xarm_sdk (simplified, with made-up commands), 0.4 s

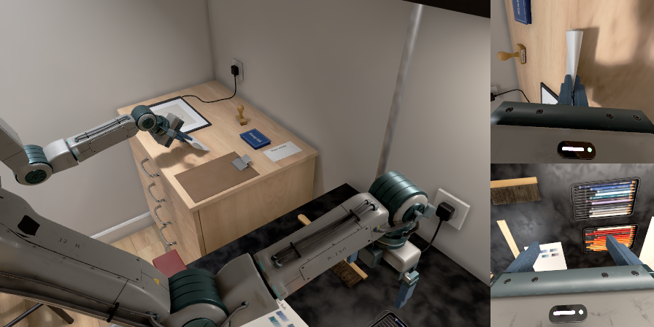R 685 -464 160, 0 0 -100, 0 -100 0, 110. L 660 391 38, 69 7 -72, -72 -7 -69, 2. Camera 275 -703 769, 40 69 -60, 85 -53 -5
right.set_servo_cartesian([684.6, -464.0, 159.9, 180.0, 0.1, 0.0])
right.set_gripper_position(850)
left.set_servo_cartesian([660.1, 390.7, 37.6, -136.1, 0.0, -84.5])
left.set_gripper_position(15)

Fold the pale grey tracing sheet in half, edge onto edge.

right.set_servo_cartesian([684.7, -464.1, 159.7, 180.0, 0.1, 0.0])
left.set_servo_cartesian([633.5, 388.5, 23.4, -136.1, 0.0, -84.5])
left.set_gripper_position(92)
